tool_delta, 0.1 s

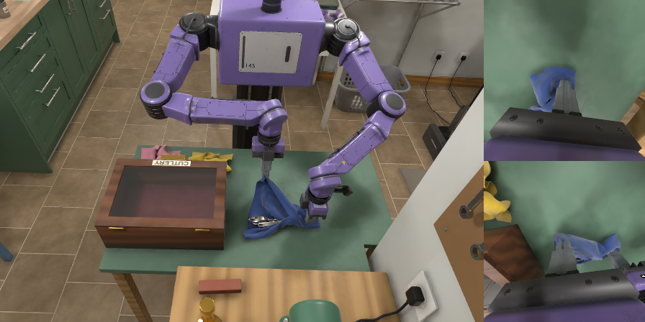R 107 821 713, 0 98 -17, 100 0 0, 2. L 251 904 591, 0 100 0, 0 0 -100, 0. Base. Camera 931, 3 73 68, 100 -4 0

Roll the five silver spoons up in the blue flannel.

R500500500500500500498 L500500501 B500500500
